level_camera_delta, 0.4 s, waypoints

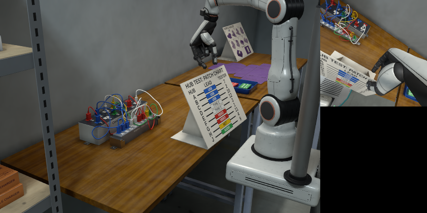R 228 390 1597, 36 88 -30, -69 47 55, 21, tips 21 37 176, 22 96 178, 9 62 105, -14 57 94, -30 56 84. Base. Camera 1560, 0 36 93, 100 -1 0

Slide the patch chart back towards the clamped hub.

R517542486500500500501t500500500i500500500m500500500r500500499l500500500
